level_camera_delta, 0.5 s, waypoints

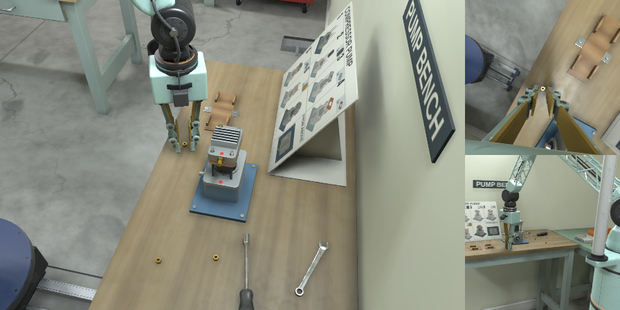R -108 701 686, 0 100 0, 99 0 17, 23. Base. Camera 725, 2 74 68, 100 -2 0

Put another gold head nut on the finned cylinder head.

R500499500500500500484 B500500500
